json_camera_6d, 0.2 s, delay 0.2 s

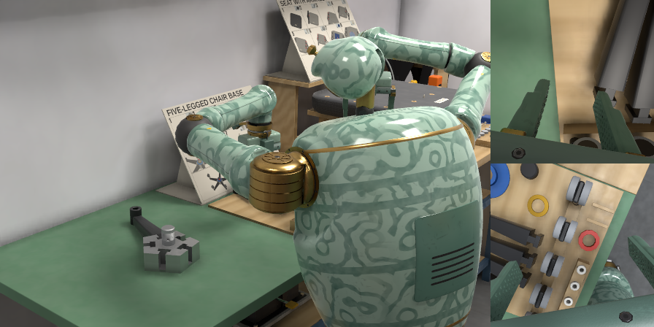R 341 -140 1912, 2 85 53, 99 4 -10, 110. L 37 35 1860, -1 95 33, 82 -18 55, 47. Base. Camera 758, 0 -95 -32
{"right": {"position": [0.341, -0.140, 1.912], "rotation": [0.109, -0.529, 0.841, 0.994, 0.039, -0.104], "gripper": 0.110}, "left": {"position": [0.037, 0.035, 1.860], "rotation": [-0.579, -0.271, 0.769, 0.815, -0.181, 0.550], "gripper": 0.047}, "base": [0.000, 0.000, 0.000]}

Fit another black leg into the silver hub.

{"right": {"position": [0.341, -0.140, 1.912], "rotation": [0.108, -0.529, 0.842, 0.994, 0.040, -0.103], "gripper": 0.110}, "left": {"position": [0.083, 0.032, 1.896], "rotation": [-0.595, -0.268, 0.758, 0.804, -0.196, 0.562], "gripper": 0.047}, "base": [0.000, 0.000, 0.000]}
